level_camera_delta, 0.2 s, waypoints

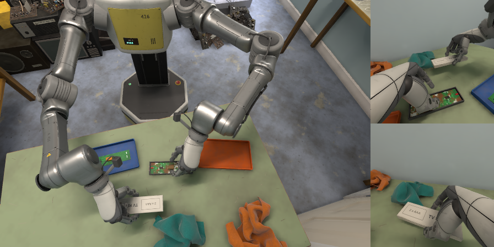R -132 676 27, 49 87 4, 8 1 -100, 30, tips 13 17 134, 17 77 135, 7 49 68, -11 46 61. L -17 685 165, -49 87 -4, -7 0 100, 14, tips 15 -31 134, 17 -75 135, 7 -47 80, -11 -44 71. Base. Camera 742, 4 90 44, 100 -4 0

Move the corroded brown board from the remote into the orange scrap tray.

R499500491499501500485t501514498i501487497m500500500r500500500 L499503499500500504497t501498500i499504500m500499500r500500501 B500500500
